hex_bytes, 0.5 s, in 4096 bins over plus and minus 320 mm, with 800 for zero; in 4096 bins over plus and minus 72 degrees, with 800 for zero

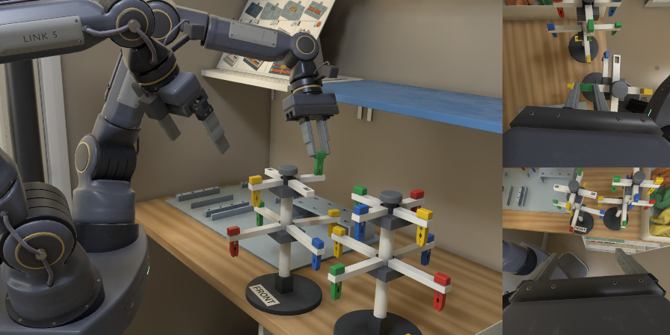R -86 192 840, 38 83 40, 72 0 -69, 110. L 148 275 1099, 18 89 -42, -90 -3 -44, 23. Base. Camera 597, 0 28 96, 100 -2 0

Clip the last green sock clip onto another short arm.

8008008008008008000007987FF8CE7FE7FD7FFB38800800800
